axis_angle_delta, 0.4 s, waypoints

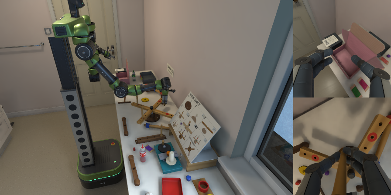R 649 -236 157, 2 6 -100, -29 -96 -6, 2, tips 0 -11 145, 12 10 147, -12 8 147. L 277 557 322, 51 57 -64, 74 -67 0, 42, tips 0 30 145, 12 -29 147, -12 -29 147. Base. Camera 206 -1499 996, 19 84 -51, 97 -23 -2

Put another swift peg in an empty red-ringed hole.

right position: -0.5 7.1 -0.2; rotation: -0.01 -0.04 1.00 9.6; gripper: 0.0; thumb: 0.0 0.8 -0.3; index: 0.0 -0.8 -0.3; middle: 0.0 -0.6 -0.3
left position: 0.0 0.0 -0.1; rotation: -0.98 -0.01 -0.18 0.1; thumb: 0.0 0.0 0.0; index: 0.0 0.0 0.0; middle: 0.0 0.0 0.0
base: 0.0 0.0 0.0
